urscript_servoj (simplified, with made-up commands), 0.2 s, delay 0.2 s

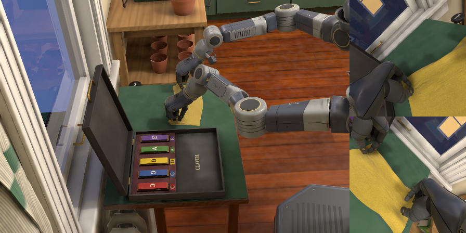R joints 42 76 -89 62 79 -47 -2, 658 -242 16, 0 0 -100, 93 38 0, 7, tips 15 30 125, 16 61 126, 6 43 74, -10 40 66, -21 39 59. L joints -5 80 -93 46 50 -64 69, 660 -48 15, 0 0 -100, -99 -11 0, 0, tips 15 -38 123, 16 -56 124, 7 -44 70, -10 -41 62, -22 -39 57. Torso joints 438. Base. Camera 356 1139 1092, 19 -73 -66, -98 -20 -6
right: servoj([0.7384, 1.3343, -1.5589, 1.0861, 1.3781, -0.8238, -0.0382])
right: rq_move(236)
right: set_thumb([0.015, 0.030, 0.125])
right: set_index([0.016, 0.061, 0.126])
right: set_middle([0.006, 0.043, 0.074])
right: set_ring([-0.010, 0.040, 0.066])
right: set_little([-0.021, 0.039, 0.059])
left: servoj([-0.0958, 1.3974, -1.6299, 0.8020, 0.8740, -1.1132, 1.2111])
left: rq_move(255)
left: set_thumb([0.015, -0.038, 0.123])
left: set_index([0.016, -0.056, 0.124])
left: set_middle([0.007, -0.044, 0.070])
left: set_ring([-0.010, -0.041, 0.062])
left: set_little([-0.022, -0.039, 0.057])
set_torso([0.438])
set_base([0.000, 0.000, 0.0000])

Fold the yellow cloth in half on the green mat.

right: servoj([0.7469, 1.3597, -1.5407, 1.1091, 1.3830, -0.8553, -0.0255])
right: rq_move(220)
right: set_thumb([0.015, 0.025, 0.125])
right: set_index([0.015, 0.064, 0.126])
left: servoj([-0.0798, 1.4285, -1.6087, 0.8431, 0.8825, -1.1584, 1.2050])
left: rq_move(243)
left: set_thumb([0.015, -0.032, 0.125])
left: set_index([0.015, -0.062, 0.126])
left: set_middle([0.007, -0.044, 0.073])
left: set_ring([-0.010, -0.041, 0.065])
left: set_little([-0.022, -0.039, 0.058])
set_base([0.000, 0.000, -0.0004])
